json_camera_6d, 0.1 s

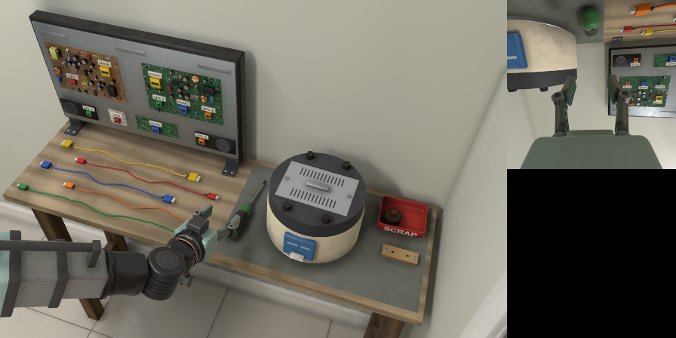R -69 102 1078, 40 -36 84, -90 -32 29, 54. Base. Camera 986, 0 -68 -73
{"arm": {"position": [-0.069, 0.102, 1.078], "rotation": [-0.163, 0.880, 0.447, -0.902, -0.316, 0.294], "gripper": 0.054}, "base": [0.000, 0.000, 0.000]}

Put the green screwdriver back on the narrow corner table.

{"arm": {"position": [-0.078, 0.099, 1.049], "rotation": [-0.161, 0.878, 0.451, -0.902, -0.317, 0.294], "gripper": 0.054}, "base": [0.000, 0.000, 0.000]}
